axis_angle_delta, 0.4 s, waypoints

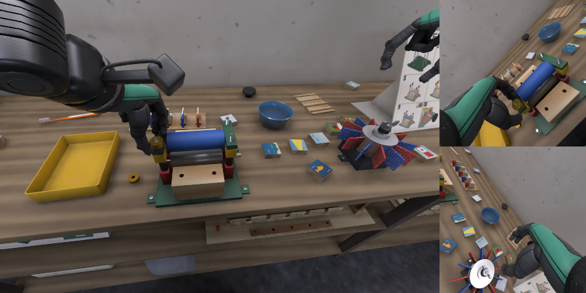R 498 -454 244, 0 0 -100, 91 42 0, 57, tips 15 11 125, 24 82 126, 6 83 126, -10 40 66, -21 40 59. L 430 80 153, 0 1 -100, -97 24 0, 40, tips 14 -19 125, 24 -74 126, 6 -75 125, -10 -40 66, -22 -39 59. Base. Head -7 36. Camera 162 -10 394, 69 -10 -71, -12 -99 2

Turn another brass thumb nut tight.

right position: 0.0 0.0 -0.1; gripper: 5.7; thumb: 0.0 -0.1 0.0; middle: 0.0 0.0 0.0; ring: 0.0 0.0 0.0; little: 0.0 0.0 0.0
left position: 0.1 -0.1 0.1; rotation: 0.00 -0.01 1.00 43.9; gripper: 4.0; thumb: 0.0 0.0 0.0; index: 0.0 -0.1 0.0; middle: 0.0 0.0 0.0; ring: 0.0 0.0 0.0; little: 0.0 0.0 0.0
base: 0.0 0.0 0.0
head: -0.1 0.0
